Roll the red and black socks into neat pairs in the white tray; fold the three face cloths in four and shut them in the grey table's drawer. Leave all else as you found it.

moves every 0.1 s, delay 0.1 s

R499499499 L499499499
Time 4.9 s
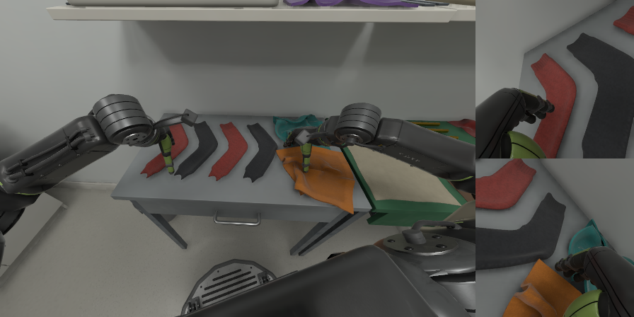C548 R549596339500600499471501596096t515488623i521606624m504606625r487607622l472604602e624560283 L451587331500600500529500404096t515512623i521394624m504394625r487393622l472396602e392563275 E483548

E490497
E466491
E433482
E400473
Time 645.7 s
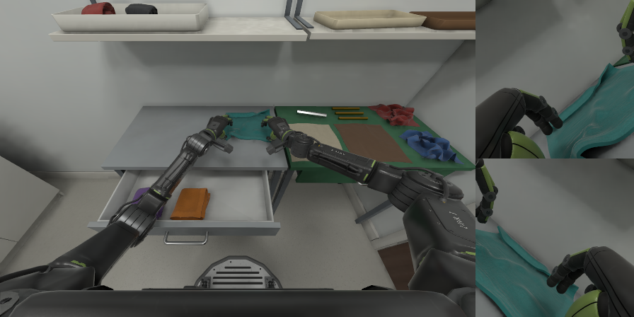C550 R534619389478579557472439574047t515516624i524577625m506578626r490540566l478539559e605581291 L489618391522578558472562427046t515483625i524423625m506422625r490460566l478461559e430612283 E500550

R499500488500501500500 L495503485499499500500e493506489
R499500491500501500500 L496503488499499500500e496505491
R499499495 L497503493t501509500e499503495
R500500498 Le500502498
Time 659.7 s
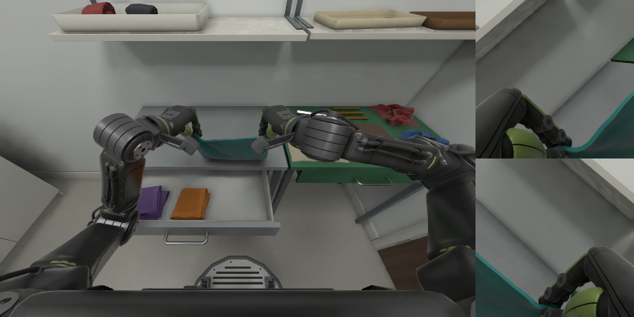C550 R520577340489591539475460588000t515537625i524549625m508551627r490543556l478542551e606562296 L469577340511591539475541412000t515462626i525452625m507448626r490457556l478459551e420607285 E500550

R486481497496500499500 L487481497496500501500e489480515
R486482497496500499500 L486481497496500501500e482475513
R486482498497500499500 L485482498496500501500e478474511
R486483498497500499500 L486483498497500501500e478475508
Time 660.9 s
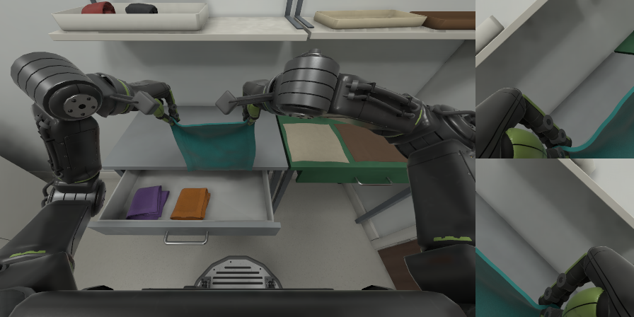C550 R509563339492595530474469591000t515537625i524549625m508551627r490543556l478542551e592550306 L458564339509595529473531409000t515462626i525452625m507449626r490457556l478459551e406588293 E500550

hold
R501500499 L501499499
hold
hold
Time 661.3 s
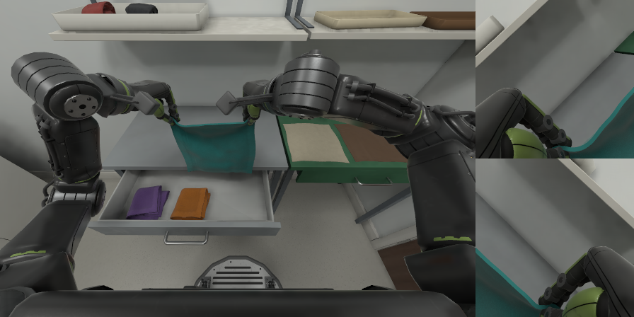C550 R509564339492595530474469591000t515537625i524549625m508551627r490543556l478542551e593550306 L458564339509595530473531409000t515462626i525452625m507449626r490457556l478459551e406588293 E500550

R501499499
hold
hold
B500504500
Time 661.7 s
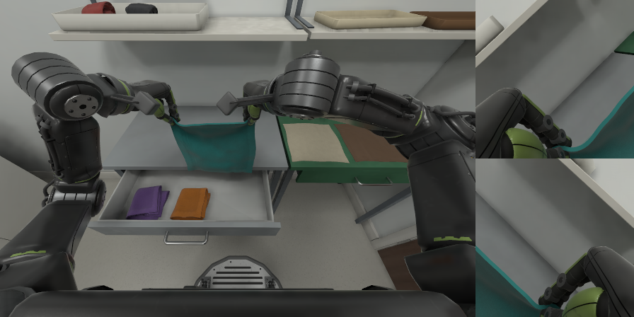C550 R509564339492595530474469591000t515537625i524549625m508551627r490543556l478542551e593550306 L458564339509595530473531409000t515462626i525452625m507449626r490457556l478459551e406588293 E500550

B500512500
B500522500
B499531500
B499539499
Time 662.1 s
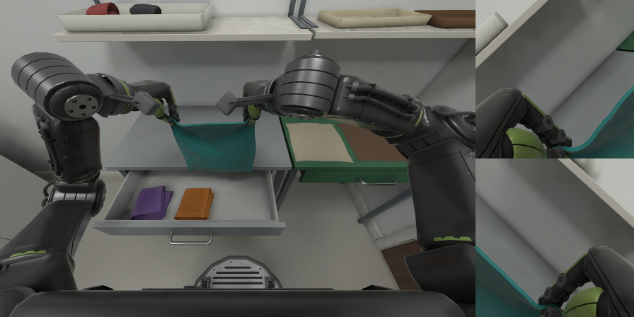C550 R509564339491595530474469591000t515537625i524549625m508551627r490543556l478542551e591550306 L457563339508595530473531409000t515462626i525452625m507449626r490457556l478459551e405588292 E500550

B499546499
B499552499
B499556500
B499560500
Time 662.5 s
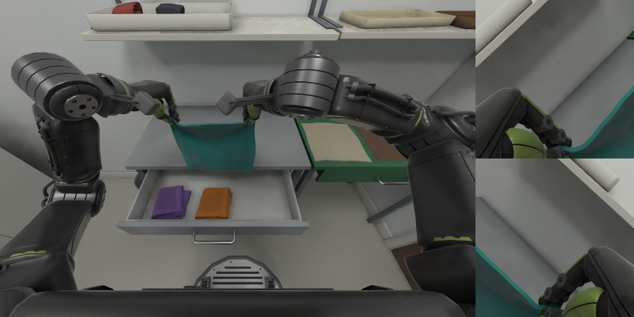C550 R509564339491595530474469591000t515537625i524549625m508551627r490543556l478542551e592550306 L458564339508595530473531409000t515462626i525452625m507449626r490457556l478459551e406588293 E500550

B499564499
B499565499
B499565499
B499563499
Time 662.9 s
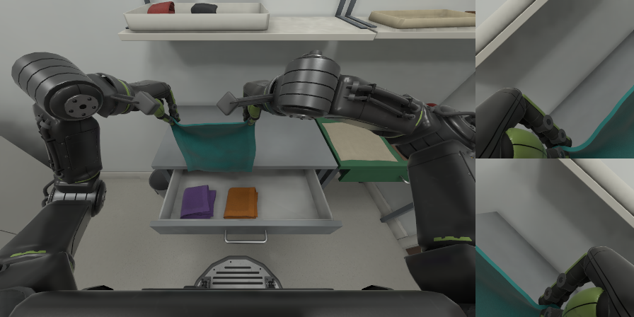C550 R509564339492595530474469591000t515537625i524549625m508551627r490543556l478542551e593550306 L458564339509595530473531409000t515462626i525452625m507449626r490457556l478459551e407588293 E500550

B499560499
B499556500
B499551500
B499545500
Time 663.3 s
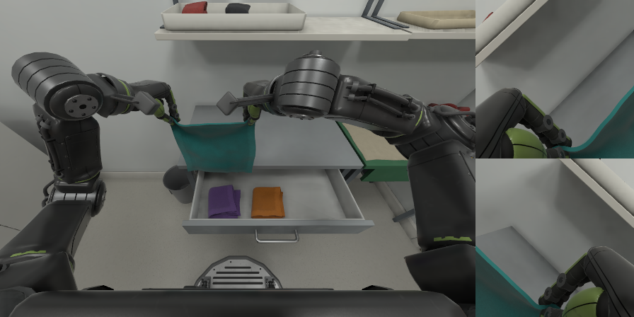C550 R509564339492595530474469591000t515537625i524549625m508551627r490543556l478542551e593550306 L458564339509595530473531409000t515462626i525452625m507449626r490457556l478459551e407588293 E500550

B499537499
B499529499
B500521500
B500511500
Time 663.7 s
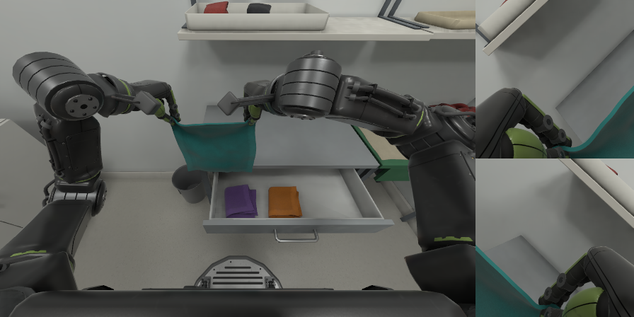C549 R510564339492595530474469591000t515537625i524549625m508551627r490543556l478542551e594550306 L459564339509595530473531409000t515462626i525452625m507449626r490457556l478459551e408588293 E500550

hold
hold
hold
hold
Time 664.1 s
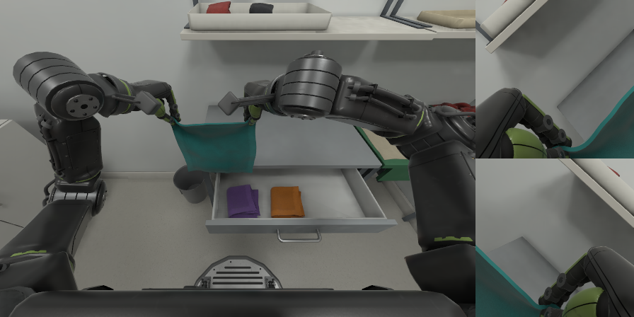C550 R509564339491595530474469591000t515537625i524549625m508551627r490543556l478542551e592550306 L458563339508595530473531409000t515462626i525452625m507449626r490457556l478459551e406588293 E500550

hold
L499499499
hold
hold
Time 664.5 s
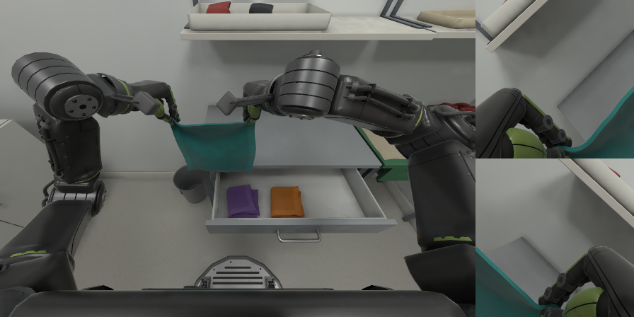C550 R509564339492595530474469591000t515537625i524549625m508551627r490543556l478542551e593550306 L458564339509595530473531409000t515462626i525452625m507449626r490457556l478459551e406588293 E500550

hold
hold
hold
hold
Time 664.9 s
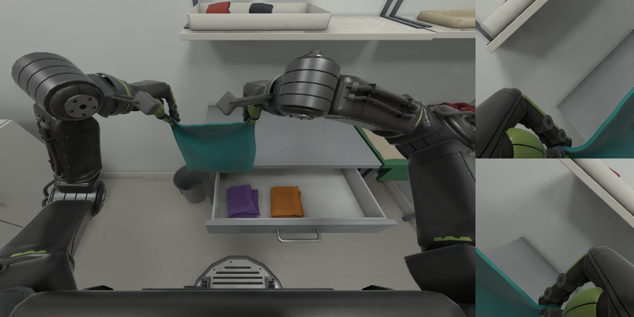C550 R509564339492595530474469591000t515537625i524549625m508551627r490543556l478542551e593550306 L458564339509595530473531409000t515462626i525452625m507449626r490457556l478459551e406588293 E500550

hold
hold
hold
hold
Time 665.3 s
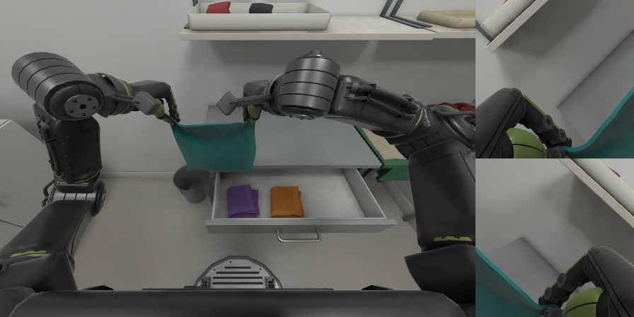C550 R509564339492595530474469591000t515537625i524549625m508551627r490543556l478542551e593550306 L458564339509595530473531409000t515462626i525452625m507449626r490457556l478459551e406588293 E500550

R502506500 L500506499e492501493
R503514500 L500514499500499500500e483502486
R502517501500499500500 L500518500e480502483
R502516503 L500517501e482501484
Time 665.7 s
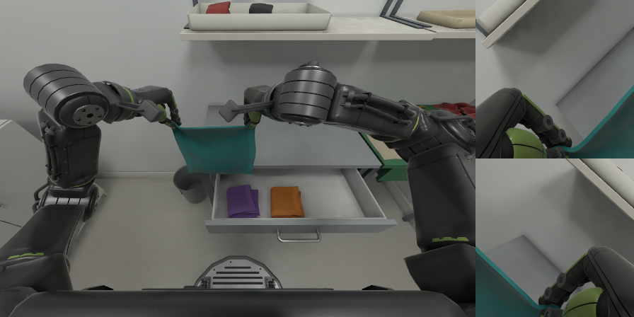C550 R510570339491595530473469591000t515537625i524549625m508551627r490543556l478542551e594553305 L458570339508595530474531408000t515462626i525452625m507449626r490457556l478459551e401588288 E500550

R502514506 L500514505e489503488
R501512510 L500512509
R501510513 L500510513
R501509514 L500509514
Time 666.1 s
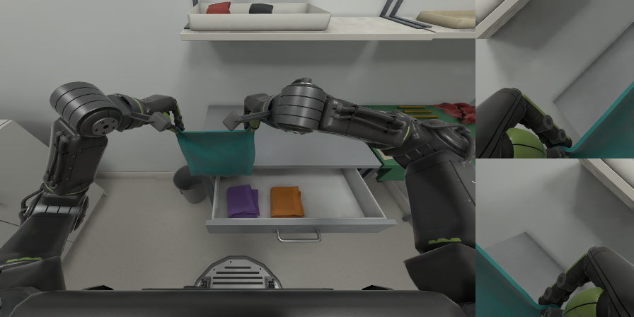C550 R510575343491595529473469591000t515537625i524549625m508551627r490543556l478542551e595557304 L458575343508595529474531408000t515462626i525452625m507449626r490457556l478459551e398590285 E500550

R500507514 L500507514
R500507514 L500507514
R500508514 L500507514
R501508515499500500500 L501507515499500500500
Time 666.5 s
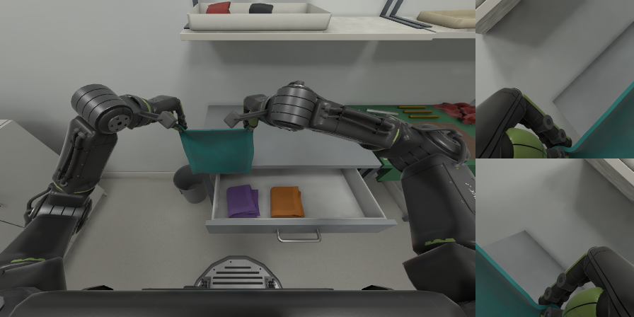C550 R510579351492595529473470591000t515537625i524549625m508551627r490543556l478542551e595560304 L458579350508595529474530408000t515462626i525452625m507449626r490457556l478459551e399592284 E500550

R501507515498500500500 L501507515499500501500
R500506515498500500500 L500507515498500501500
R500506515498500499500 L500507515498500501500
R500507515498500499500 L500507515498500501500
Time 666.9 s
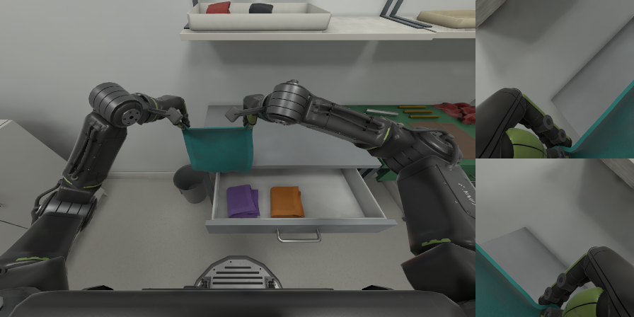C550 R510582357492596526472473592000t515537625i524549625m508551627r490543556l478542551e594561305 L458582356507596526474527407000t515462626i525452625m507449626r490457556l478459551e402592286 E500550

R501507515498500499500 L500507514498500501500
R501507514498500500500 L500507514498500500500
R501508514498500500500 L500508514498500500500
R500509514e496500502 L500508514
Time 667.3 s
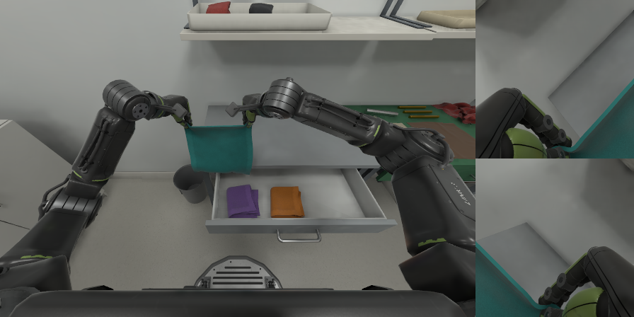C550 R510586363493597523472476593000t515537625i524549625m508551627r490543556l478542551e592562306 L458586363507597523473524407000t515462626i525452625m507449626r490457556l478459551e404592288 E500550

R500509514499500499500 L501509514499499501500
R501509513498501499500 L500509513498499501500
R501509513 L500509513498500501500
R500510513499500500500 L500510513
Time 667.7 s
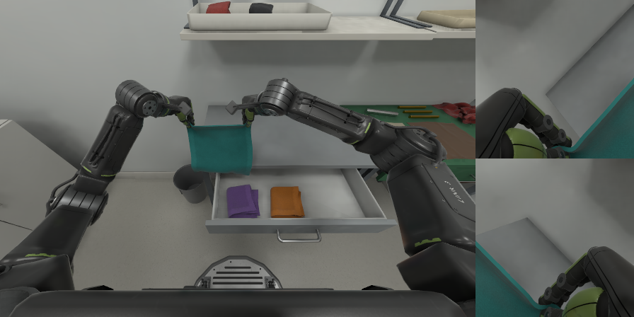C550 R510591370494598520473479594000t515537625i524549625m508551627r490543556l478542551e589563307 L458591369506598520474521406000t515462626i525452625m507449626r490457556l478459551e406592290 E500550

R500510512498500500500 L500510512499500501500
R501510512498500499500 L500510512498500500500
R501510512498500499500 L500510513498500500500
R500511512 L501511512498500501500
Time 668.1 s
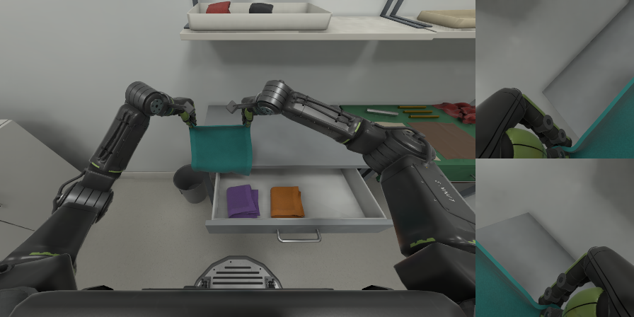C550 R510596375495598517472482594000t515537625i524549625m508551627r490543556l478542551e586564308 L458596375505598517473518405000t515462626i525452625m507449626r490457556l478459551e409592292 E500550

R500511513498500500500 L500511512498500501500
R500510513498500499500 L500510512498500501500
R501510512498500499500 L500510512498500501500
R501511511498500499500 L500511512498500501500
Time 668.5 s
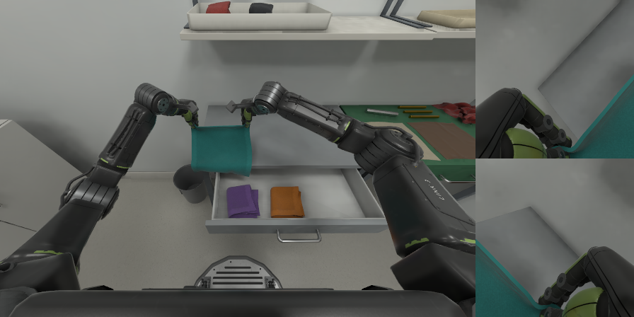C550 R510601381496599514472486595000t515537625i524549625m508551627r490543556l478542551e583566309 L458601380504599514473514405000t515462626i525452625m507449626r490457556l478459551e412591294 E500550

R500512512497500499500 L500512512498500501500
R500511513 L501511512498500501500
R501509513499500500500 L500509513
R501507514499500500500 L500507514
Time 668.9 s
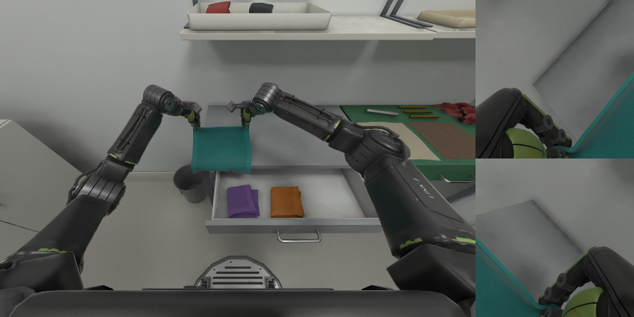C550 R510606386497599510472489595000t515537625i524549625m508551627r490543556l478542551e578567310 L458606386503599511473511404000t515462626i525452625m507449626r490457556l478459551e416590296 E500550

R500504515 L500505515500500500500
R501503515 L500503515
R501501509 L500501509
hold
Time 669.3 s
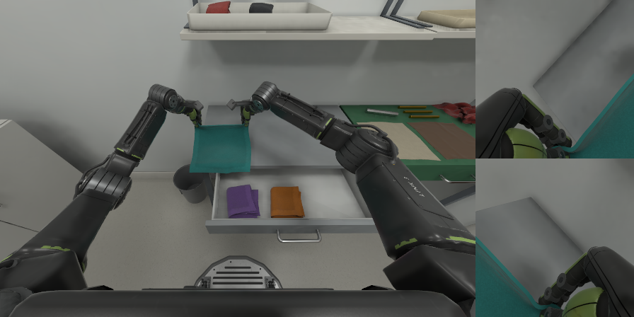C550 R510608392497600509472490595000t515537625i524549625m508551627r490543556l478542551e574567311 L458608392503599510473511404000t515462626i525452625m507449626r490457556l478459551e419588299 E500550

hold
L500498498
hold
hold
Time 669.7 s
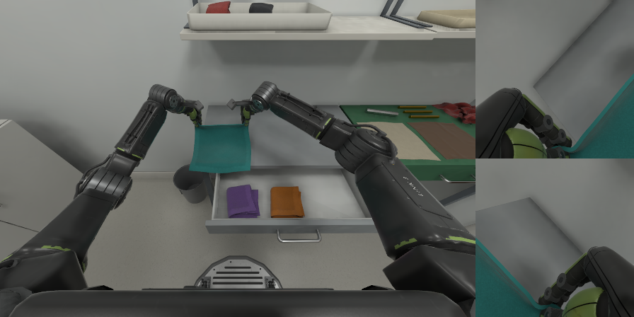C550 R510608392497599510472490595000t515537625i524549625m508551627r490543556l478542551e574567311 L458608392503599510473511404000t515462626i525452625m507449626r490457556l478459551e419588299 E500550

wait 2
R500499501 L500499501
R500499503 L500499503
R501498505 L500498505
R501498505 L501498505
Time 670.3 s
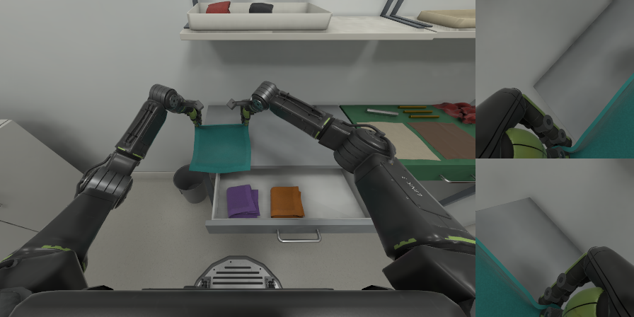C550 R510608394497599510472490595000t515537625i524549625m508551627r490543556l478542551e572567311 L457608393503599510473511404000t515462626i525452625m507449626r490457556l478459551e420588300 E500550

R501499504 L501498505
R501499503 L501499504
R501499502
hold
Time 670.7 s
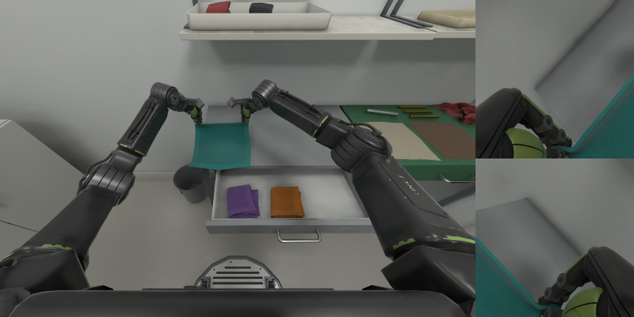C550 R510608396497599510472490595000t515537625i524549625m508551627r490543556l478542551e571566312 L458608395503599510473511404000t515462626i525452625m507449626r490457556l478459551e421587301 E500550

hold
hold
R500495493501500500500 L500495493
R501491487e512495498 L500491487501500500500
